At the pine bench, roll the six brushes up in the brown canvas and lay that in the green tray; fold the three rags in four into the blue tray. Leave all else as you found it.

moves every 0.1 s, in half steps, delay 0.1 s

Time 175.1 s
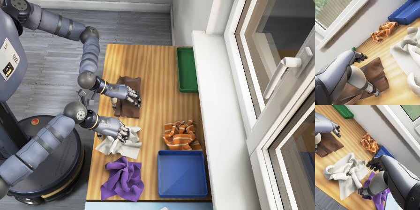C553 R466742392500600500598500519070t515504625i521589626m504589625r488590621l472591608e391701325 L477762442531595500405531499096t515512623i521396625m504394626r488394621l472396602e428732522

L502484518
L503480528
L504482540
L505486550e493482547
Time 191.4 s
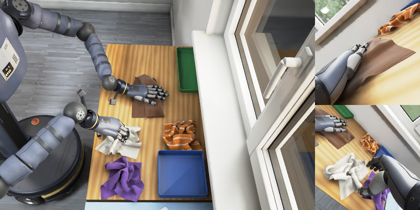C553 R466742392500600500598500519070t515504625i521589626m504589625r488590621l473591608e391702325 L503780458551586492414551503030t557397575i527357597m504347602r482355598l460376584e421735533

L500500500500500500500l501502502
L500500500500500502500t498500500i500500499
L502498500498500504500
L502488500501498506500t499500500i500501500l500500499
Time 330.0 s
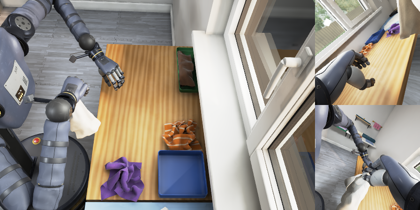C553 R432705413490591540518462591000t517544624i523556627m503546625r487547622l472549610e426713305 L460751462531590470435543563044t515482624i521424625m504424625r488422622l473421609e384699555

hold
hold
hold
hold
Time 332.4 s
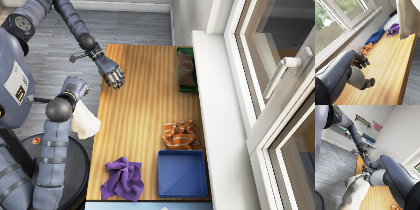C553 R432705413490591540518462591000t517544624i523556627m503546625r487547622l472549610e426713305 L460751462531590470435543563044t515482624i521424625m504424625r488422622l473421609e384699555

hold
hold
hold
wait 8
R502506500500504500500
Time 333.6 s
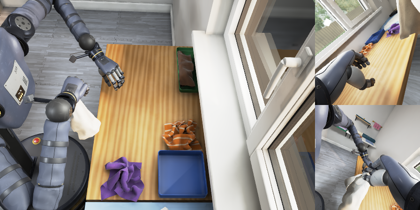C553 R432705413490591540518462591000t517544624i523556627m503546625r487547622l472549610e426713305 L460751462531590470435543563044t515482624i521424625m504424625r488422622l473421609e384699555

R506514501500510498500
R512526501500518498500
R516536502500524498500
R520542502498528498500
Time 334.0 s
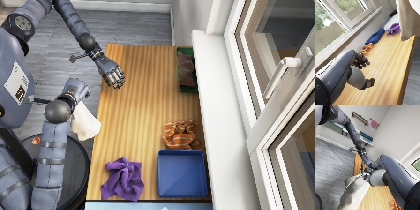C553 R434708413494591540525462589000t517544624i523556627m503546625r487547622l472549610e424714304 L460751462531590470435543563044t515482624i521424625m504424625r488422622l473421609e384699555

R525544503498532496500
R532540502496534496500
R539532504494534499500
R547528503494534501500
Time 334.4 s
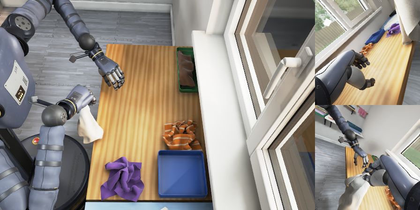C553 R440718414505592538544464582000t517544624i523556627m503546625r487547622l472549610e422718303 L460751462531590470435543563044t515482624i521424625m504424625r488422622l473421609e384699555

R551526504494534501500
R551526504492534501500m502490494
R551526504492534503500
R551524504492534503500
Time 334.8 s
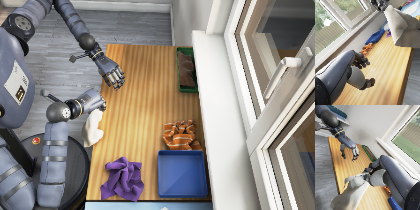C553 R451724415513594531564468569000t517544624i523556627m503546625r487547622l472549610e426722310 L460751462531590471435543563044t515482624i521424625m504424625r488422622l473421609e384699555

R551524504494534503500
R553526504494532503500
R553528504492532503500
R553530502492530503500
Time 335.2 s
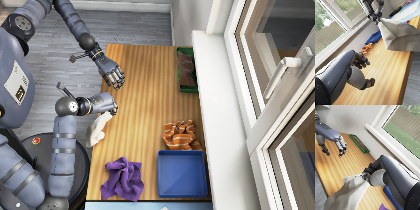C553 R463730415517596523581473552000t517544624i523556627m504546626r487547622l472549610e430725318 L460751462531590470435543563044t515482624i521424625m504424625r488422622l473421609e384699555

R553532502492528503500
R555532502492526505500
R555532504492524505500
R555534504492524505500
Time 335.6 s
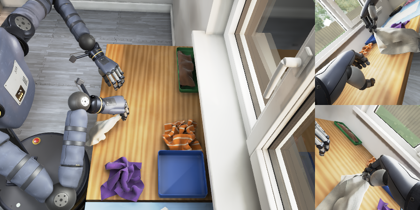C553 R475737416518597513591478535000t518545624i523557627m504546625r487547622l472549610e434727326 L460751462531590470435543563044t515482624i521424625m504424625r488422622l473421609e384699555

R555534502492526505500e518498536
R551530502492524505500
R547526503494520505500
R534520500496516502500
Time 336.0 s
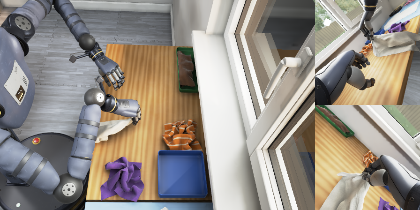C553 R487744416515599505597484518000t518545624i523557627m505546625r487547622l472549610e438728334 L460751462531590470435543563044t515482624i521424625m504424625r488422622l473421609e384699555

R520512500498510502500
R508506501
R502502500500502498500
hold
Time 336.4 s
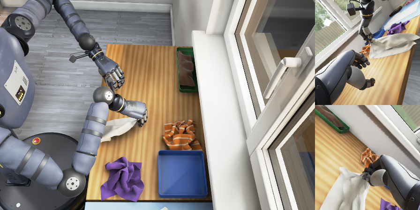C553 R492748416513599502599487510000t518545624i523557627m505546625r487547622l472549610e439728338 L460751462531590470435543563044t515482624i521424625m504424625r488422622l473421609e384699555

R498498500500500500500
hold
hold
R500500500
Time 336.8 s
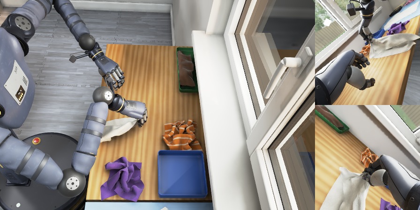C553 R492747416514599501598486510000t518545624i523557627m505546625r487547622l472549610e439728338 L460751462531590470435543563044t515482624i521424625m504424625r488422622l473421609e384699555

R502502502 L498502496498500498500
R506506501 L493504493493502495500
R508508501 L487508487489502489500
R510510503 L484510484486502485500
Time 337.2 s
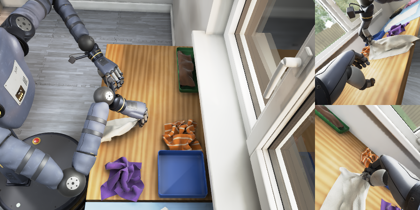C553 R493748416514599502598486510000t518545624i523557627m505546625r487547622l472549610e439728339 L459751461533588467437547562044t515482624i521424625m504424625r488422622l473421609e383699555

R512512503 L482510480484504486500
R512512503 L482510480484504486500e475542493
R512512503 L482512480486504485500
R512514503 L479512478486504485500
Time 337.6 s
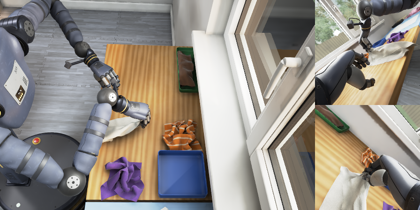C553 R495751417514599501599486510000t518545624i523557627m505546625r487547622l472549610e439729339 L455753456541580457444560557044t515482624i521424625m504424625r488422622l473421609e378707554

R515516504 L475516477484504486500
R517516504 L471516477487502487500
R517516504 L469516477491500491500
R517516504 L471514473493500495500
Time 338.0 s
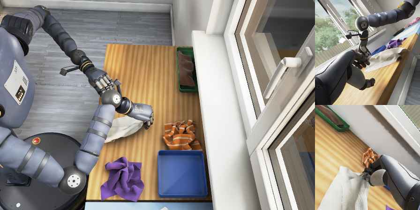C553 R499754418514599501599486510000t518545624i523557627m505546625r487547622l472549610e439730341 L450756451548571448452571552044t515482624i521424625m504424625r488422622l473421609e365724548

R517516504 L471512471496500496500
R514512502 L469512471496500496500
R510508501500500500500 L469512471496500496500
R504504502 L469512471498500496500
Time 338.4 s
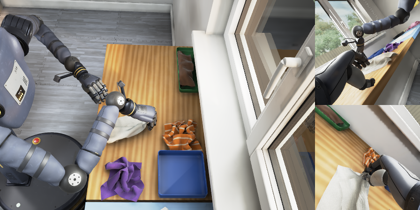C553 R502758419514599501599486510000t518545624i523557627m505546625r487547622l472549610e439730342 L444759444550567445454574549044t515482624i521424625m504424625r488423622l473421609e356733541

L470512469498500498500
L472512469498500498500
L478512466498498498500
L480512462
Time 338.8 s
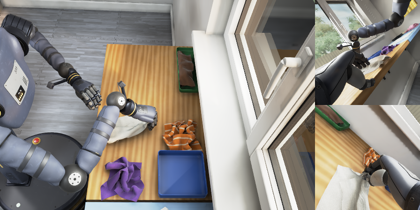C553 R503758419514599501599486510000t518545624i523557627m505546625r487547622l472549610e439730343 L437761438552565444456576547044t515482624i521424625m504424625r488423622l473421609e349739534

L484510462500498500500
L486510461500496500500
L486510461
L486510461500498500500
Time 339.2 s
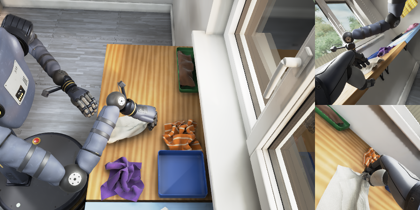C553 R503758419514599501599486510000t518545624i523557627m505546625r487547622l472549610e439730343 L434764429553565445455576546044t515482624i521424625m504424625r488423622l473421609e348745529

L488510463500496500500
L491510471
L494506481
L497502490e504506496
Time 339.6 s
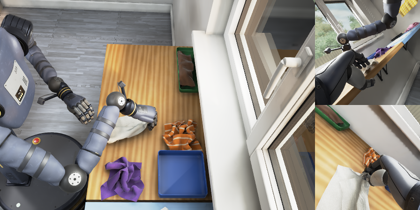C553 R502758419514599501599486510000t518545624i523557627m505546625r487547622l472549610e439730343 L431766422555565446454576545044t515482624i521424625m504424625r488423622l473421609e347750523

L498500496e504502500
Le502500502
hold
L500500500
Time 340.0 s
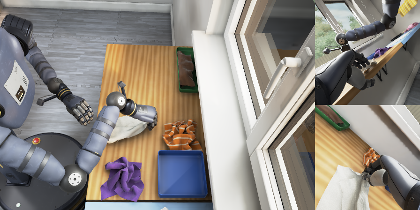C553 R502758419514599501599486510000t518545624i523557627m505546625r487547622l472549610e439730343 L431766421554565446454576545044t515482624i521424625m504424625r488422622l473421609e347750522

hold
R498502500
R494506499
R490508497
R488510497
R488510497
